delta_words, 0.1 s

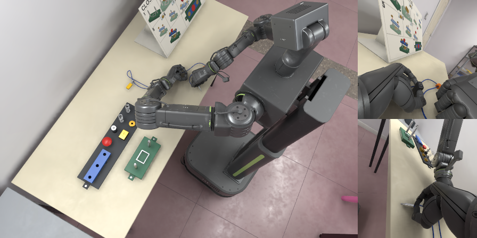R 189 1280 648, -2 100 2, -94 -1 -35, 0, tips 13 33 91, 17 43 92, 5 37 57, -8 35 50, -18 34 45. L 136 1264 704, 89 40 20, 24 -5 -97, 7, tips 15 -25 91, 15 -51 92, 5 -38 52, -9 -36 47, -18 -35 43. Base. Camera 1292, 7 94 35, 100 -8 0

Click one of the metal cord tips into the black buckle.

R right 2 down 13 near 3 tipnear 2 tipright 1 open 1t502503498i500496498m500500500r500500500l500500500 L down 1 tipaway 0 close 7t502481490i504518488m500500500r500500500l500500500 B500500500
